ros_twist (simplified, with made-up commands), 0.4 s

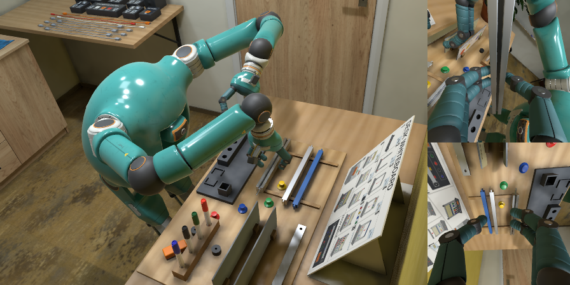R 561 -105 200, 1 24 -97, -100 0 -1, 39, tips 0 -29 146, 12 27 147, -12 27 147. L 414 -47 269, -4 -86 -51, -80 -28 53, 18, tips 0 17 145, 12 -18 146, -12 -18 146. Base. Camera 901 -824 980, -45 61 -65, 86 48 -14

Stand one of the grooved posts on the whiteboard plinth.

right_twist: {linear: {x: 0.000, y: 0.000, z: 0.000}, angular: {x: 0.00, y: 0.00, z: 0.00}}
right_gripper: {position: 0.040}
right_thumb: {thumb_x: 0.000, thumb_y: 0.000, thumb_z: 0.000}
right_index: {index_x: 0.000, index_y: 0.000, index_z: 0.000}
right_middle: {middle_x: 0.000, middle_y: 0.000, middle_z: 0.000}
left_twist: {linear: {x: -0.003, y: -0.160, z: -0.085}, angular: {x: -0.39, y: -0.89, z: -0.47}}
left_gripper: {position: 0.003}
left_thumb: {thumb_x: 0.000, thumb_y: 0.000, thumb_z: 0.000}
left_index: {index_x: 0.000, index_y: 0.000, index_z: 0.000}
left_middle: {middle_x: 0.000, middle_y: 0.000, middle_z: 0.000}
cmd_vel: {linear: {x: 0.000, y: 0.000}, angular: {z: 0.000}}
